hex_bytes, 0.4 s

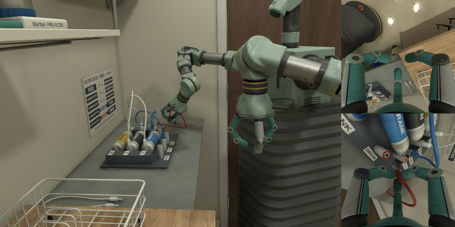R -33 422 1391, -46 79 39, -29 -55 78, 13, tips 0 -14 131, 13 8 130, -13 6 131. L 199 300 694, 0 100 1, -6 1 -100, 32, tips 0 24 133, 21 -13 132, -21 -13 133. Base. Camera 552, -2 27 96, 100 6 0

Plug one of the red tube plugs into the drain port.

8DF79A8897E27E961EFFF80080080080280A80C800800800801804802800800800C5C800800800800800800800800800800800800
